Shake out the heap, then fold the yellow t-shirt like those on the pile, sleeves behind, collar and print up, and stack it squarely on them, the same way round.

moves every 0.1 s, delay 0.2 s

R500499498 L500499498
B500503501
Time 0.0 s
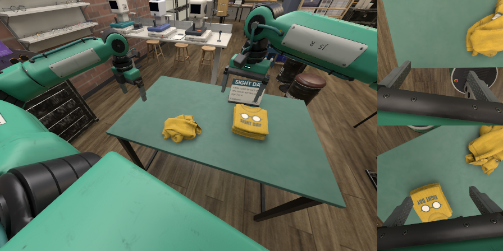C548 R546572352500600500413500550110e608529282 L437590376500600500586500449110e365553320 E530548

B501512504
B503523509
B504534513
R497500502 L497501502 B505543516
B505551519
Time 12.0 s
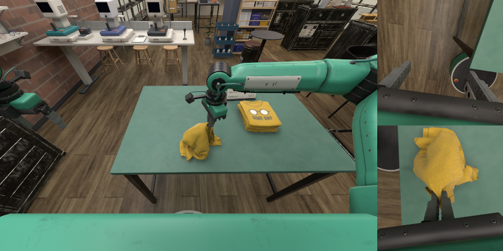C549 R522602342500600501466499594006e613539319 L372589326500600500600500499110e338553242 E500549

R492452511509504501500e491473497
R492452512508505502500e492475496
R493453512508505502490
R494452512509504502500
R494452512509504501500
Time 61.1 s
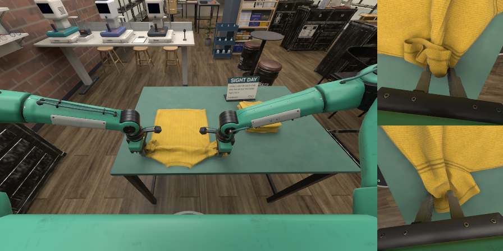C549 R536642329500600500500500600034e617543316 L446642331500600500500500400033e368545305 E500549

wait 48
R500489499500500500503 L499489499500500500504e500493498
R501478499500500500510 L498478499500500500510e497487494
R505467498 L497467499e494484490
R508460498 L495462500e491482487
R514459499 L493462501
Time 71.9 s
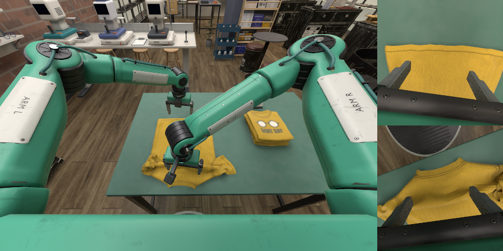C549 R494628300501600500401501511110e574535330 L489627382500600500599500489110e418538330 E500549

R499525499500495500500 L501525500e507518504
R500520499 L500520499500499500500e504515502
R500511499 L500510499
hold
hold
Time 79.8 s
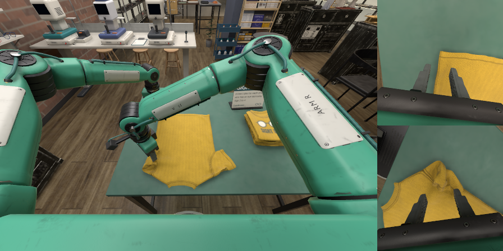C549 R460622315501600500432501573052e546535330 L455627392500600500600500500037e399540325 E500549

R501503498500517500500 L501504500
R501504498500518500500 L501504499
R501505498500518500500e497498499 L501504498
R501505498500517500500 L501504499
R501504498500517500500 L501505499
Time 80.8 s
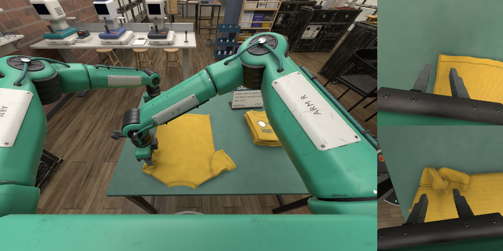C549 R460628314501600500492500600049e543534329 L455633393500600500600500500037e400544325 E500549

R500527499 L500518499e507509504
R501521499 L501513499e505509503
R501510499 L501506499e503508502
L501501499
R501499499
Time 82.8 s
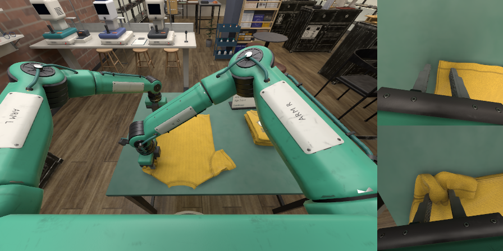C549 R460640314501600500500500600033e540540329 L455641393500600500600500500037e401548327 E500549

R500499499500500500490
R501499499500500501494
hold
hold
hold
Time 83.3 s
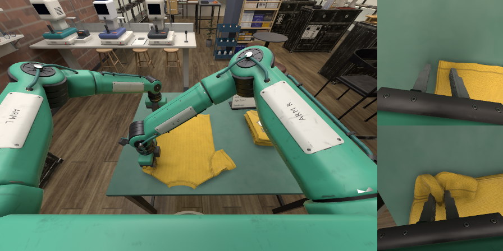C549 R460640314500600500500500600017e540541330 L455641393500600500600500500037e401548327 E500549

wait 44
R501499499500500500492
R501499499500500500492
R500499499501500500495
hold
R501499499500500500500
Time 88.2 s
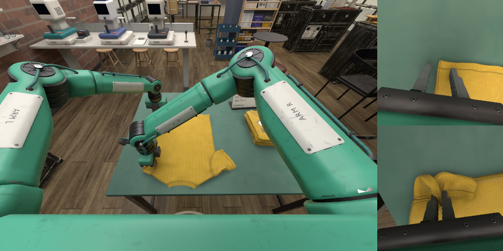C549 R460640314500600500500500600008e541541330 L455641393500600500600500500037e401548327 E500549

hold
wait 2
L501499499
L501501499
L501502499
L501502499
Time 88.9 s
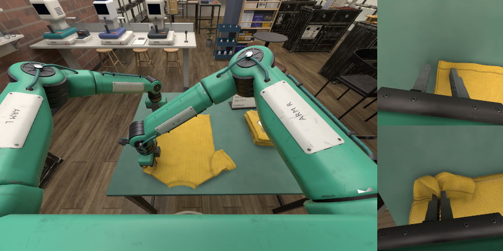C549 R460640314500600500500500600003e540540330 L455641393500600500600500500037e401548327 E500549

L501501499
L501501498
L501502498500500500494
L500501499
L500501499
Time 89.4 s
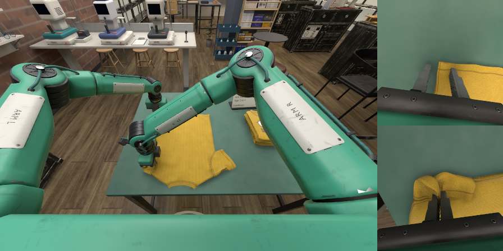C549 R460640314500600500500500600003e540540330 L455642393500600500600500500036e401549327 E500549

L500502499500500501500
L500502499500500501494
hold
L500501498500500501497
hold
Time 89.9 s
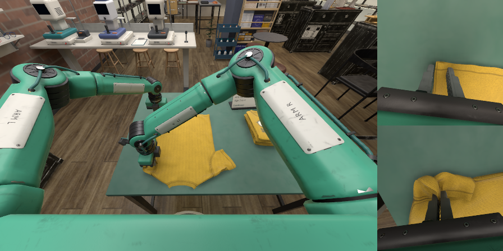C549 R460640314500600500500500600003e540540330 L455643393500600501600500500025e401549327 E500549

L500502499500500500496
hold
hold
hold
L500502498500500501494
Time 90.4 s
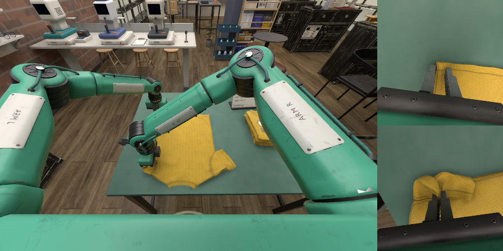C549 R460640314500600500500500600003e540540330 L455643393501600501600499500018e401549327 E500549

hold
hold
hold
L500502498499500501496
hold
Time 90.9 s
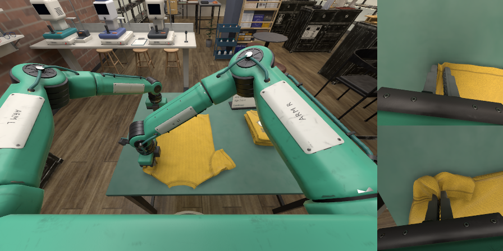C549 R460640314500600500500500600003e540540330 L455643393500600501600500500013e401549327 E500549

L500502499500500500497
hold
hold
hold
hold
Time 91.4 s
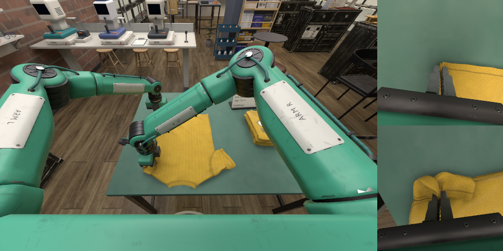C549 R460640314500600500500500600003e540540330 L455643393501600501600499500004e401549327 E500549

hold
hold
hold
hold
hold
hold
L499501498
hold
L500502499
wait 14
L500501498
hold
L500502499
hold
hold
hold
hold
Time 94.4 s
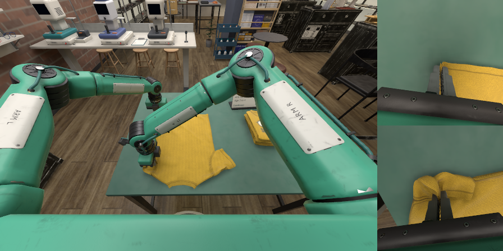C549 R460640314500600500500500600003e540540330 L455643393501600501600499500004e401549327 E500549

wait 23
R499493499 L501500499
R498486500 L501498498500500499500
R497479500 L502494498500500498500
R497474500 L504491499500500497500
R498471500 L506489499499500497500
R500471500 L508489498499500497500
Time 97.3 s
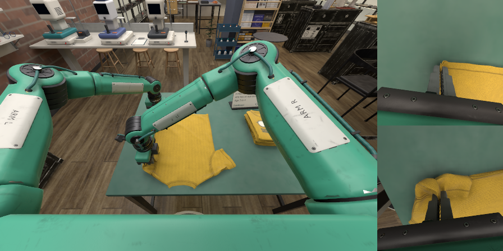C549 R459634314500600500500500600003e541538329 L456641392503600500600497500004e400549326 E500549

R504473501 L510488499500500500500
R507476500 L511488499500500504500
R515480500e516486499 L514488499500500508500
R522483500 L516489499500500510500
R526487500 L517490499500500510500
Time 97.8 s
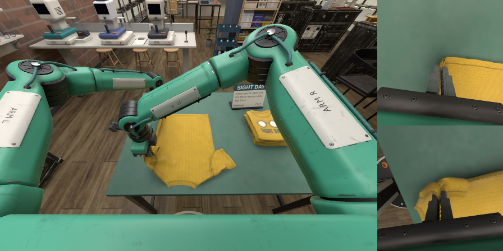C549 R461620315500600500500500600003e545530328 L460635392502600499600498500004e402547327 E500549

R527492499 L517492499501500510500e532492508
R528497499 L515496499501500511500
R528501499 L514499499500500512500
R528506500 L513501499500500512500
R527509500 L512503499500500512500
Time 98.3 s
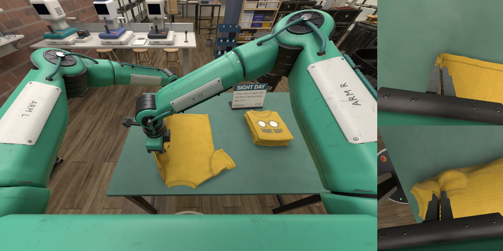C549 R474615315500600500500500600003e558524328 L469632392482598500598518500004e417542331 E500549

R526512499 L510504499500500512500
R524514498 L510505499500500511500e528518504
R523515498 L509505499501500510500e526519504
R521517499 L508505499501500509500e526514502
R519519499 L508505499500500509500e527516501
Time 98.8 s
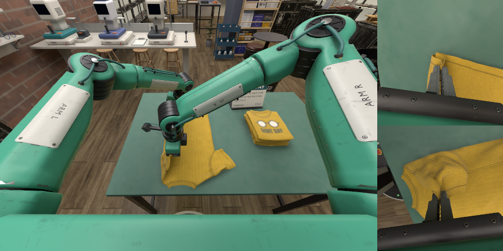C549 R488622315500600500500500600003e570526328 L474635392461592499592539500004e433545333 E500549

R517521499 L508506499500500508500e523519500
R514521499 L506506499500500507500e519518499
R511519499e506509502 L504505499501500506500e515515499
R508514499 L503504498501500504500
R505510499 L502502499500501503500
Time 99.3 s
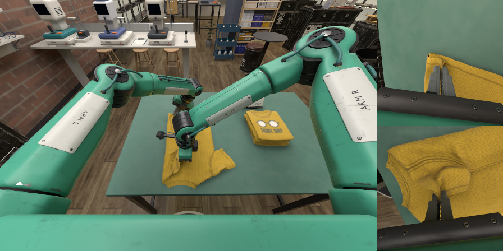C549 R497632315500600500500500600003e576531329 L478638392448585499585552500004e445553333 E500549

R502505499
R501501499 L500500499500500500500
hold
hold
L500499498
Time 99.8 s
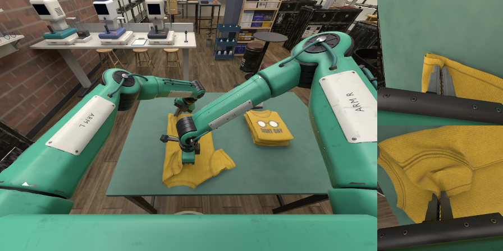C549 R499637315500600500500500600003e577533329 L479640392445584500584555500004e448556333 E500549

hold
R499500499
hold
hold
R499499499
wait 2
R501501499
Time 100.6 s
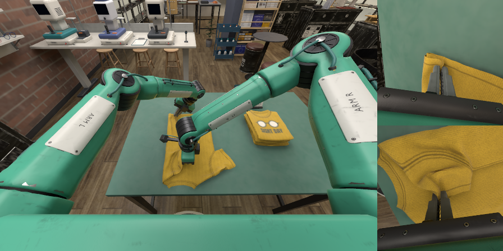C549 R499637315500600500500500600003e577533329 L479640392445584500584555500004e448556333 E500549

R502502499
R502502499 L500498499
R502502499
R502503499 L500498499
R502503499500500500530 L500498499500500500520
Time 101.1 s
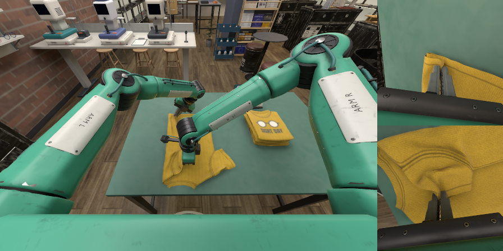C549 R500638315500600500500500600003e577534329 L479639392445584500584555500004e448556333 E500549

hold
R501501499 L500498499
hold
hold
hold
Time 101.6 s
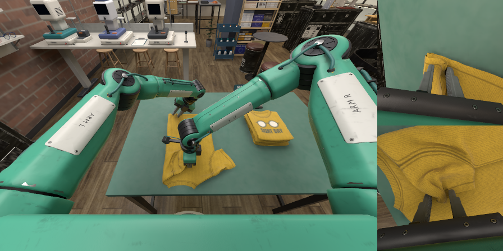C549 R501639315500600500500500600033e578535330 L479639392445584499584555500024e448555333 E500549

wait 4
L498499498
hold
hold
hold
R500487499 L508492499501500499503
R501475499 L517484499501500497505
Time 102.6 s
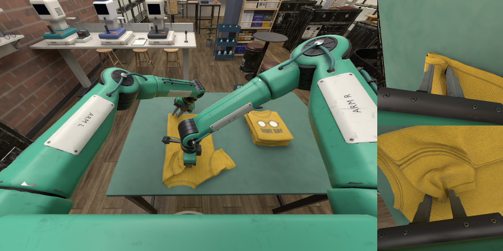C549 R501639315500600500500500600033e578535330 L479639392445584499584555500024e448555333 E500549

R504470499501496500500 L523479499501500495500
R507472499500491500500 L524478499500500493500
R508478500500487500500e514486493 L520481499500500493500
R510484501500484500500 L515485499500500493500
R512488500500483500500 L512487499500500493500
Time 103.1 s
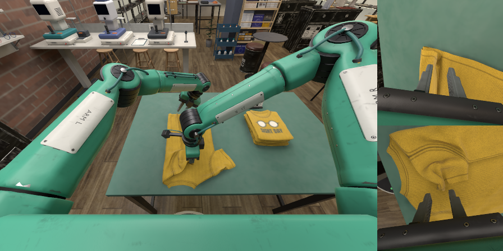C549 R503627316500600500491500600033e583528327 L489630392452588500588548500029e450552333 E500549

R513490500500482500500 L510488499500500494504
R514491500500482500500 L509489498500500494500
R516492500500483499503 L508490498500500493505
R517494501500483499500 L508492498500500493500e497496500
R517495501500483500500 L508493498500500494500
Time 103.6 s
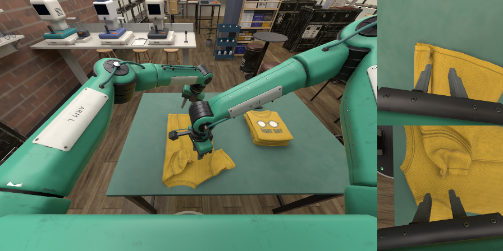C549 R510621316499600500459499591034e592525323 L495624392463593500593537500034e448548333 E500549

R517495500500483500500 L509494499500500494500
R517496500500482500500e518500492 L509495499500500493500
R517498501500482500500e517499491 L510497499500500493500
R516498501500483499500e517502492 L511498498500500494503
R516499501500483499500e517505493 L514499498500500494500
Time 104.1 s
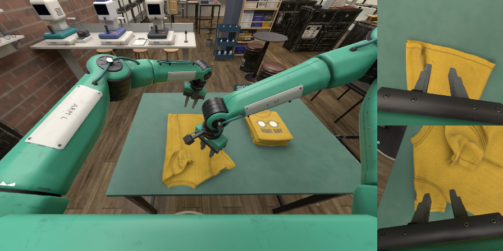C549 R519619317499600500431499573036e603524319 L500621392475597500597525500034e445546333 E500549

R516500502500483500500e517504492 L515499498501500494500
R516500502500483500500 L516500498501500495500
R516500502500482500500 L517500498500500495500
R517501502500482500500 L518501498500500494500
R517502502500483500500 L519502498500500494500
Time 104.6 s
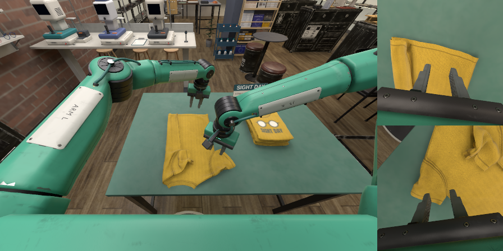C549 R528619318499600500412499547036e612525314 L509621392485599501599515500037e446547333 E500549

R516503502500483499500 L520503498500500495500
R516504502500483499500 L521503498500500495500
R516504503500484500500e513504491 L519503499500500495500e514507498
R514504503500486500500 L518504498500500495500e514506498
R511503502501489500500 L514503498501500496500
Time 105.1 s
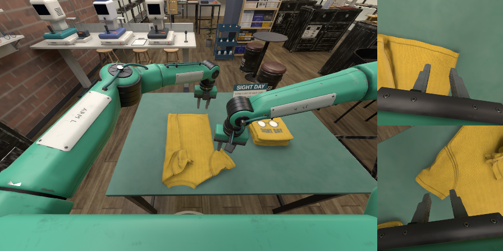C549 R538621320499600500401500515036e621528308 L520623391495600500600505500037e451551333 E500549

R507502500501492500500 L509502498
R503501499 L504500499500500499500
L501499499500500499500
R499499500 L499499499
hold
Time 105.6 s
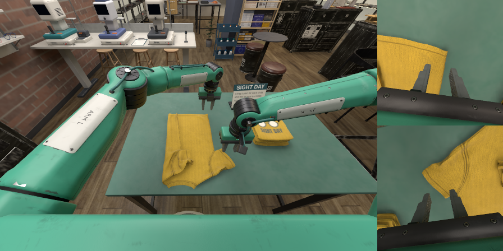C549 R542622321499600500400499500036e626530305 L526625391499600500600501500037e455553332 E500549

hold
hold
R502506498 L499505499
R504515498 L499512500
R506524498 L499520500
R508528497 L500525501
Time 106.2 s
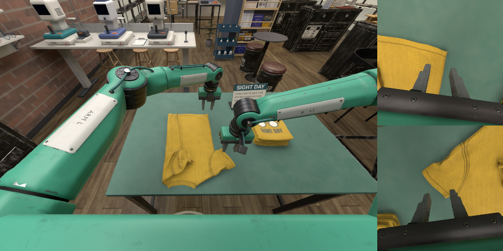C549 R543623321499600500400499500036e627531305 L526626391500600501600500500037e456554332 E500549

R508528497e504522502 L500524501
R507525497e506526500 L500521500
R505520497500500499500e504522501 L499516500
R503513498 L499511499
R501506499 L499505499
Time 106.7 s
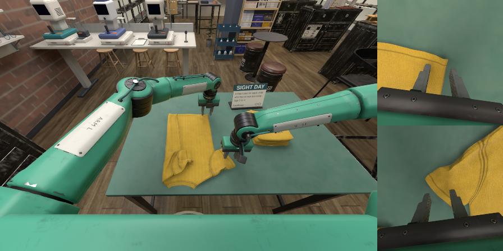C549 R547638320499600500400499500036e629541305 L526638392500600500600500500037e458562331 E500549

hold
hold
hold
L499499499
R499500499 L499500499
R499501499 L499501499
